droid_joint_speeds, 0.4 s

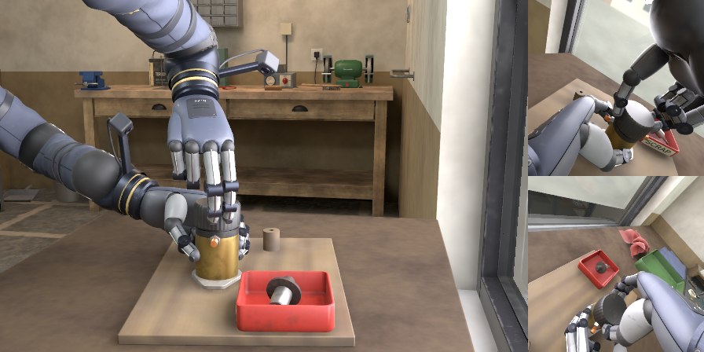R joints 101 10 -112 80 89 -106 156, 549 -104 105, 1 0 -100, 1 -100 0, 50, tips 14 14 124, 24 79 125, 6 79 125, -10 43 56, -22 42 51. L joints 44 23 -75 102 -7 -44 136, 551 -98 47, 25 -86 -44, -96 -28 0, 44, tips 17 -13 124, 24 -72 125, 6 -72 126, -10 -43 56, -22 -42 51. Torso joints 656. Base. Camera 455 -842 294, 20 96 -20, 98 -21 -1

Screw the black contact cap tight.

[0.04, 0.02, -0.02, 0.08, -0.04, 0.04, -0.08, 0.42, -0.009, -0.062, 0.010, 0.003, 0.035, 0.004, 0.000, 0.036, 0.006, 0.000, 0.000, 0.000, 0.000, 0.000, 0.000, 0.00, 0.00, 0.00, 0.01, 0.00, -0.01, 0.00, 0.69, 0.000, 0.000, 0.000, 0.000, 0.000, 0.000, 0.000, 0.000, 0.000, 0.000, 0.000, 0.000, 0.000, 0.000, 0.000, -0.001, 0.000, 0.000, 0.000]
